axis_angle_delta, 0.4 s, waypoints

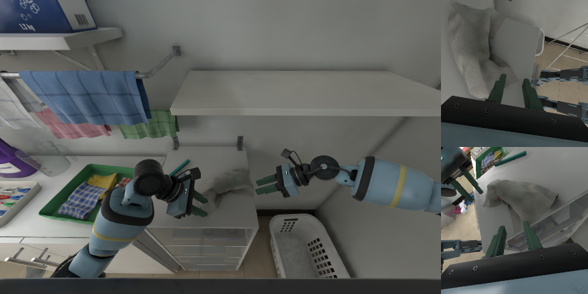R 444 -143 929, 7 80 -60, 93 -27 -24, 35. L 370 56 927, 1 -57 -82, -100 -3 0, 34. Base. Head 0 43. Camera 151 0 1398, 73 0 -68, 0 -100 0

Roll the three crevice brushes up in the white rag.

right position: -0.1 2.5 -1.4; rotation: -0.54 -0.71 0.46 17.4
left position: -0.2 -1.1 -1.8
base: 0.0 0.0 0.0
head: -0.1 0.0
